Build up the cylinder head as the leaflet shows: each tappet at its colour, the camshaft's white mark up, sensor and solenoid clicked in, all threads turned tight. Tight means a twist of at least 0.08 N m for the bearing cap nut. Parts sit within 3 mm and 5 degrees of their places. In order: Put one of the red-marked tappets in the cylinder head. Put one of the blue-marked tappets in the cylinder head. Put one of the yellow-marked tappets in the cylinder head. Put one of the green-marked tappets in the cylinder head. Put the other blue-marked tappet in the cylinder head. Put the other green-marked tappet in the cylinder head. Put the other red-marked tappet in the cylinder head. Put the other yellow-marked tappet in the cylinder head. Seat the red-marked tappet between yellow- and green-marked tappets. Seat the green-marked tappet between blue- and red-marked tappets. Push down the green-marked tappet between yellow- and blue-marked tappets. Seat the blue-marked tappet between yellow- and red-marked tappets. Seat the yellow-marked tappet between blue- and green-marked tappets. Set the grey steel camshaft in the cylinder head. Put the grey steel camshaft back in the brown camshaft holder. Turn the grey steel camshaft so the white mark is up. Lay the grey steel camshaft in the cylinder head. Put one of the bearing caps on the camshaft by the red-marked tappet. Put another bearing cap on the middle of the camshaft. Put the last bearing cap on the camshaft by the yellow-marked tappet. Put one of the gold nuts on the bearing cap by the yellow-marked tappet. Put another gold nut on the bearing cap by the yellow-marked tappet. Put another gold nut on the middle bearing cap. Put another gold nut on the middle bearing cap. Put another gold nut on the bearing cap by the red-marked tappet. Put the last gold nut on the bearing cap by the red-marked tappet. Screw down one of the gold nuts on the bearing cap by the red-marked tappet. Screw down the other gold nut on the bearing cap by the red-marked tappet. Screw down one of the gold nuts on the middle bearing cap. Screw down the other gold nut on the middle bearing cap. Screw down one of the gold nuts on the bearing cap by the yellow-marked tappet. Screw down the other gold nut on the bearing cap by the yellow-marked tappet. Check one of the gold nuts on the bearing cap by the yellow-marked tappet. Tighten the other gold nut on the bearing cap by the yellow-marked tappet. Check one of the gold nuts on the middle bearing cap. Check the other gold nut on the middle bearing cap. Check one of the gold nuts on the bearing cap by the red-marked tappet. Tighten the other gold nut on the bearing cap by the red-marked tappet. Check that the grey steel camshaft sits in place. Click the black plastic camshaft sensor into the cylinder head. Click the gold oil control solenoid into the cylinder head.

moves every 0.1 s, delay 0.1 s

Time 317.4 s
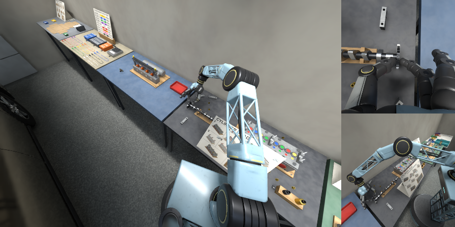C555 R543713434466586462425500566008t500483676i530595676m500514678r470595676e577594360

Rt500495500i500516490r500516490
Ri500512491r500515490
Ri500510492m500501501r500513491
Ri500510492r500509493
hold
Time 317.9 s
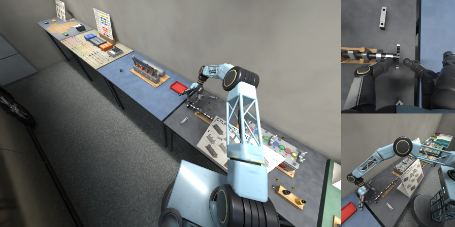C555 R543713434466586462425500566026t500475676i530618663m500524678r470620661e577594360

Rr500502498
hold
hold
R498498498505500495500r500503497
R497497496511500490500
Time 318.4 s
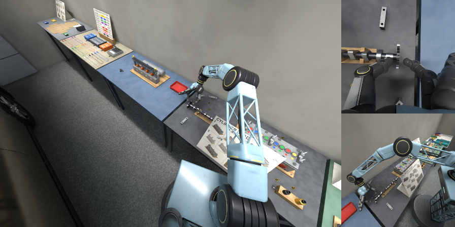C555 R543713434466586462425500566026t500475676i530625657m500524678r470622660e577594360

R495495493513499488500
R495497494513500488500
R496498495514500488500r500504496
R495497494514499488500
R495497494514500488500
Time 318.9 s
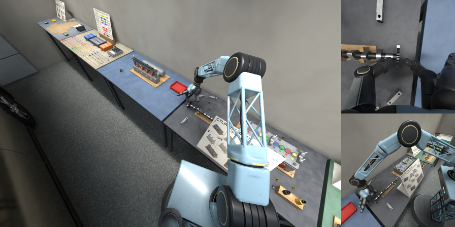C555 R541713431485597483425500567026t500475676i530625657m500524678r470622660e568572354

R495499495513500488500r500503497
R495499494513500488500
R495499494513500487500r500503497
R495500494513499487500e449483486
R495501495513499488500e451488486
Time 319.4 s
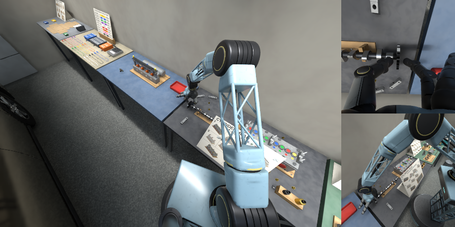C555 R540712429506600507425500567026t500475676i530625657m500524678r470621660e548557347

R497500497508500493500r500503497
R498499498503500497500
hold
Rt500502500m500497500r500505496
Rt500505500m500494500
